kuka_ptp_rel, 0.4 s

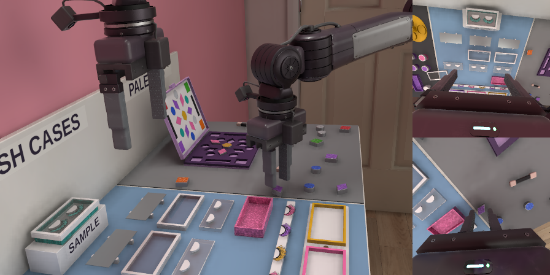R joints -8 7 -38 97 -7 -86 78, 319 -19 34, 0 -1 -100, -53 -85 0, 29. L joints 93 43 -112 100 -70 -1 146, 470 202 208, 0 0 -100, 0 -100 0, 110. Torso joints 886. Base. Camera 212 715 391, 29 -89 -35, -96 -29 -7

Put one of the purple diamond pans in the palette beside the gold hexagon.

R: PTP_REL {A1 0.16, A2 -0.07, A3 0.08, A4 -0.70, A5 0.01, A6 0.52, A7 -0.10}
